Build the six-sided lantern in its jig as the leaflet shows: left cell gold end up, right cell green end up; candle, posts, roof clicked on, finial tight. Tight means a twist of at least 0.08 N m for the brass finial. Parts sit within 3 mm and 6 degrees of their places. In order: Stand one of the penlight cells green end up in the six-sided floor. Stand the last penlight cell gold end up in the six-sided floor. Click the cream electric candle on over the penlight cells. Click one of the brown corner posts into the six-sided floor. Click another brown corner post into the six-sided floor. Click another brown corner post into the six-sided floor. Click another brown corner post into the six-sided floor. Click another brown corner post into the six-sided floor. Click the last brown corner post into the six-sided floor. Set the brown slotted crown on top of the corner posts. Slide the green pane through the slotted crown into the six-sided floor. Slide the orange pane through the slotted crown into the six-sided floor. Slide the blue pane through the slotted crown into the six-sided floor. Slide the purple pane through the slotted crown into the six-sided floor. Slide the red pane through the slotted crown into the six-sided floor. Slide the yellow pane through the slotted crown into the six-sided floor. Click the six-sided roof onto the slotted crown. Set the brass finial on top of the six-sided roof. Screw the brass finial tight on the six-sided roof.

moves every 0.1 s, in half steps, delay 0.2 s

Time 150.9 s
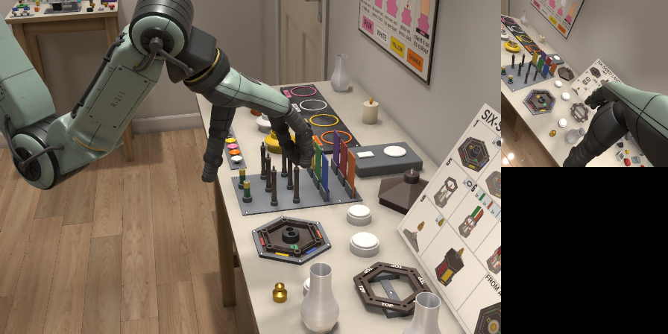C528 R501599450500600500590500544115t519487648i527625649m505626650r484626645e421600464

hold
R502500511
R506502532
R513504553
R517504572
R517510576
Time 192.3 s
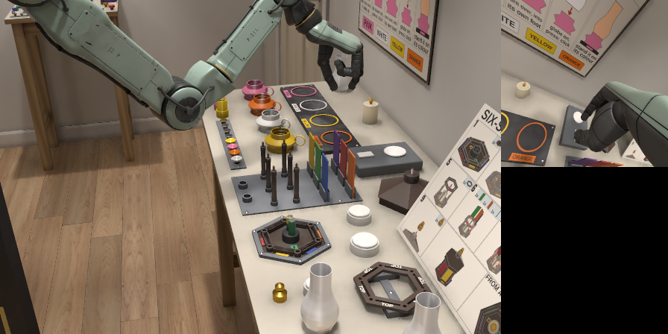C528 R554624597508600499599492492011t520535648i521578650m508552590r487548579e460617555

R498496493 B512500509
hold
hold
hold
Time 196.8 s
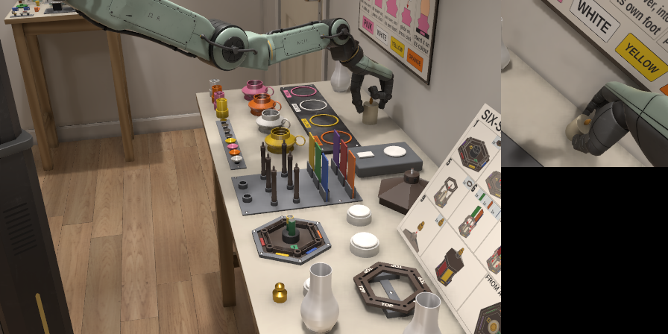C528 R581659643504600501595496530024t520527649i520587650m508552590r487548579e483593577

Rt503533489i505467488m500500496r500500496
Rt505541485i507462485m500500496
R500490500m500500496r500500496
R500476500t505542484i507461485m500500496r500500497
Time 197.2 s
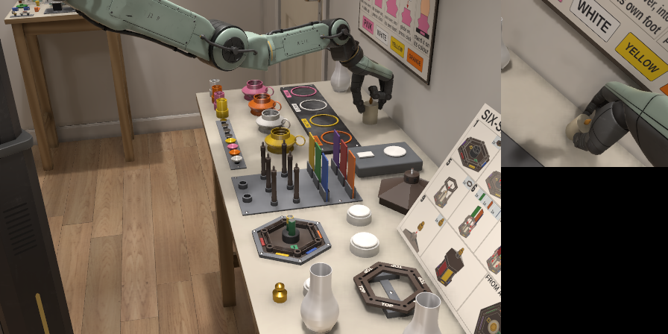C528 R581659643504600501595496529019t519529648i520583649m508553587r487548577e483593577

R500454500m500500496r500500497
R498430499m500500496r500501497
R499410497t505539485i506461485m500500496r500501497
R497400490t505537486i505463485m500500497r500501497
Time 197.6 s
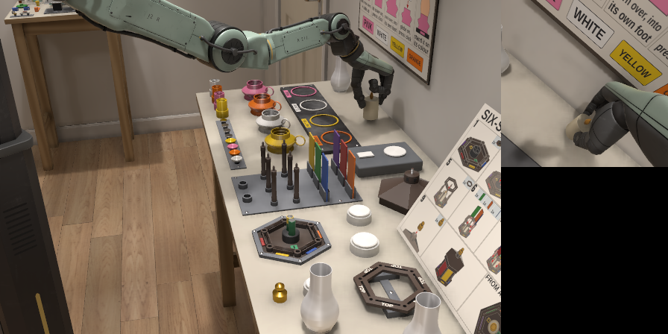C528 R581654643504600501595496529018t519530648i521583650m508553582r487548573e482594577

R492406474t505536488i504464487m500501497r500501497
R485426452t506534488i501465487
R481448434t509532489i500466487m500501498r500501498
R476474415t507532490i505469490r499502499
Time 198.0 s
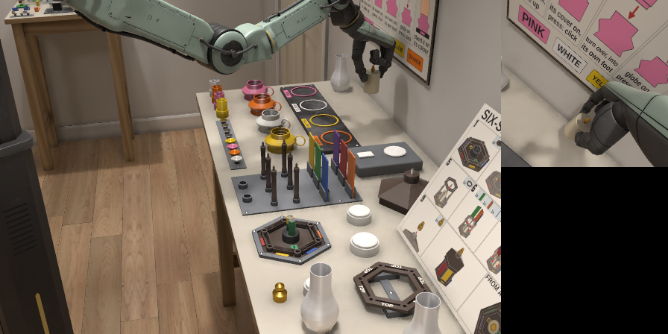C528 R580633640504600502595495529018t516531648i526583650m508553577r487550569e482595576

R470492402t506530490i504470490
R467500397i504470490r500501500
R467502397
R465502398t503533489i504467489
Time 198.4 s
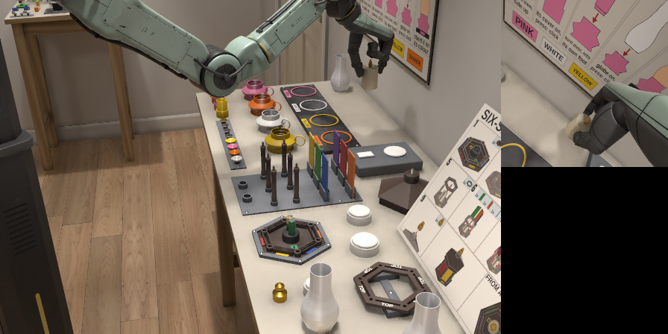C528 R574626623505600502595495530019t521530648i520583650m508554576r486552567e478606566

R464502400t503534488i505466488
R464502400
R462502399
R460502400
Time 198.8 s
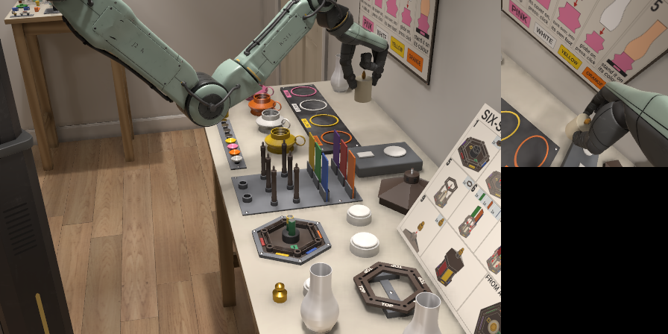C528 R566626601505600502595495529019t521530648i520583650m508554576r486552567e472618554

R460502400
R459502402
R457502401
R457500401
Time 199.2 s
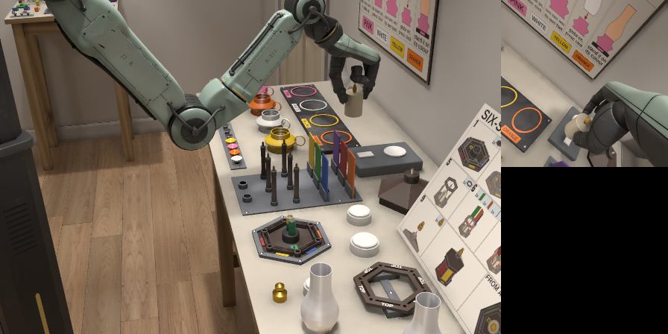C528 R558626579505600502595495530019t520531648i523583650m508554576r486552567e465625543

R454500403
R454502403
R454502403t505533489
R453502402
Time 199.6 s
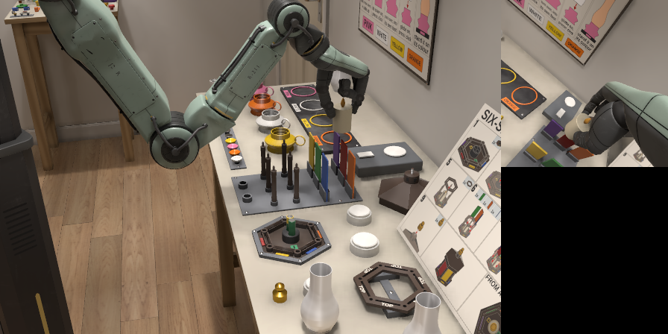C528 R548626558505600502595495530019t520531648i523583650m508554576r486552567e457631533

R452502404
R451500406
R451500406
R449502405
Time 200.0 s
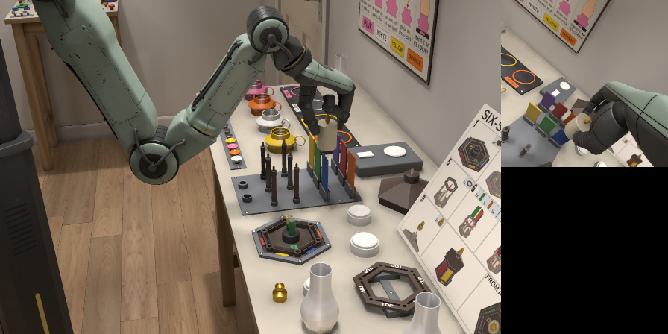C528 R537626537505600502595495530019t521530648i523583650m508554576r486552567e450634524

R449504405
R449512407
R454528415
R464556434
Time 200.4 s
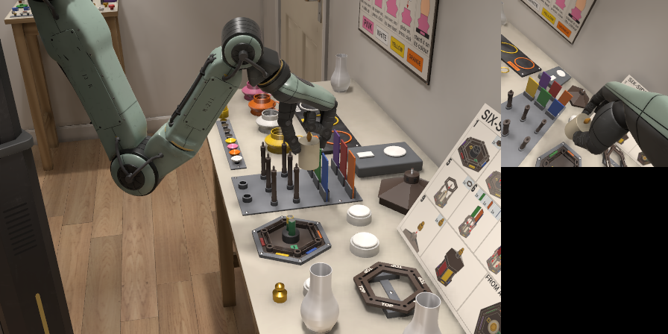C528 R528626519504600502595495530019t521530648i523583650m508554576r486552567e443636517

R477574458t506533489i503467488
R488566481
R496546492
R501524498
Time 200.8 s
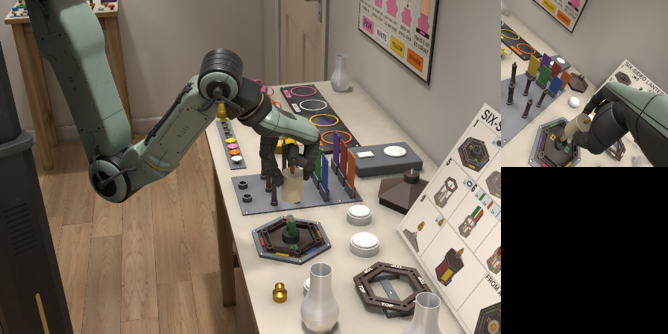C528 R518637502504600502595496530019t521530648i523583650m508554576r486552567e432639516

hold
Rt504534488i503466487
hold
hold
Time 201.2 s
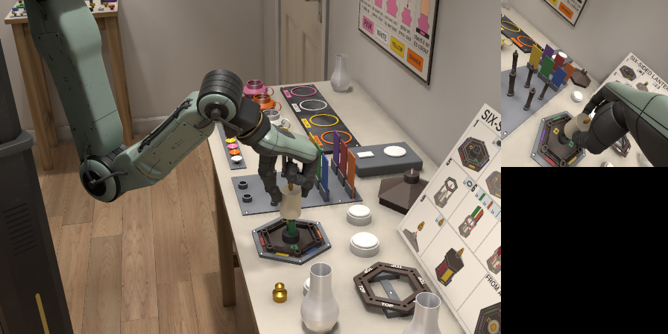C528 R518644501504600501595496530019t523530648i523583650m508554576r486552567e428639518

R499498497496500499500t504536487i504465487
R498502493493500495500
R498520495495500496500t503536487
R498538499
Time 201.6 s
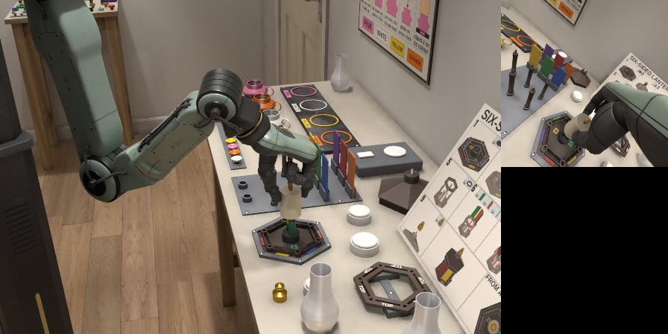C528 R518643500504600500595496530019t523530648i521583650m508554576r486552567e427640518

R500548500
R500548500
R500540500
R500528500t501536487
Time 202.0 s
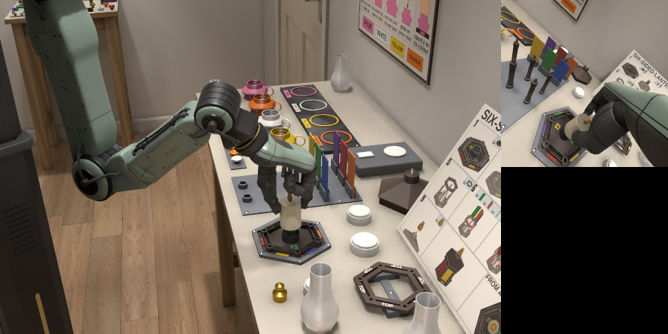C528 R518651500506600498595495530019t524530648i520583650m508554576r486552567e422640521

R500520500
R500518500
R500516500
R500520500
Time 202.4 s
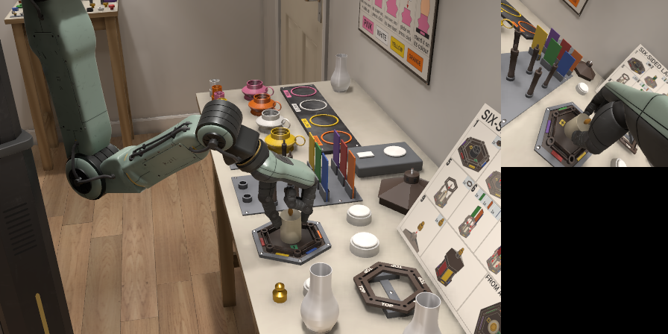C528 R518658500506600498595495530019t523530648i520583650m508554576r486552567e419641523

R500526500
R501532498t500536487i506463486
R501538498t501538486i507461485
R499542502t500539485i501459483
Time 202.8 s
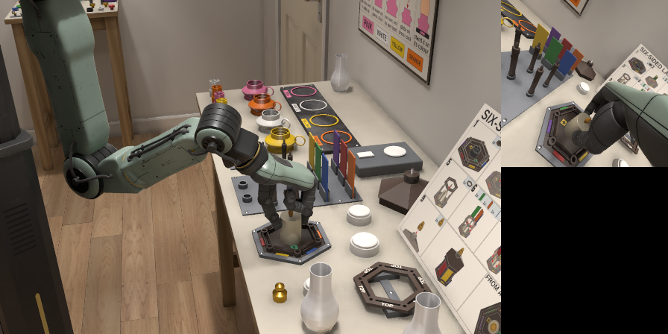C528 R518659500506600498595494530019t523531648i520583650m508554576r486552567e418640523

R500532500i491463484
Rt504539485i500460483
hold
hold
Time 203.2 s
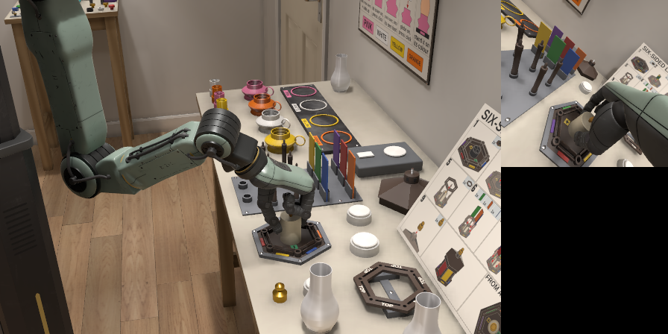C528 R517661501507600499595494530018t519531648i523583650m508554575r486552567e417641524

hold
hold
hold
hold
